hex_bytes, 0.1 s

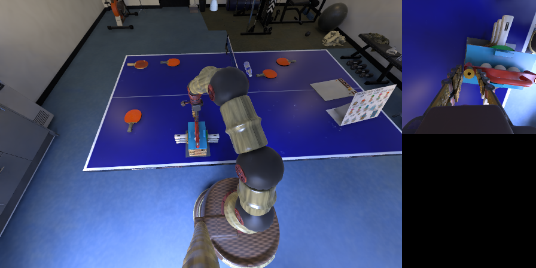R -33 807 598, 0 100 0, 24 0 -97, 35. Base. Head -3 60. Camera 1038, 0 87 49, 100 0 0

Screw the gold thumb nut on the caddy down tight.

800800800802802568BB2800800800800800
